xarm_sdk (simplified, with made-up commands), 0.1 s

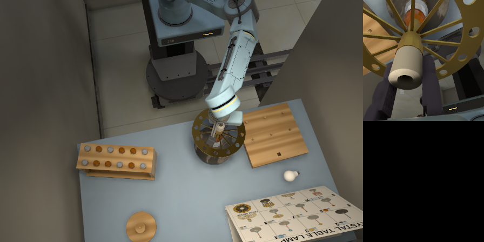R 692 24 1022, -1 0 -100, -30 -95 0, 29. Base. Camera 996 -148 1947, -35 6 -94, 21 98 -2
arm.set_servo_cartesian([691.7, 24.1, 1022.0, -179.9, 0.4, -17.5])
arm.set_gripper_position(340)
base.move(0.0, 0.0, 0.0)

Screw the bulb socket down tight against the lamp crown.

arm.set_servo_cartesian([690.9, 21.2, 1022.1, -180.4, 0.5, -18.5])
arm.set_gripper_position(477)
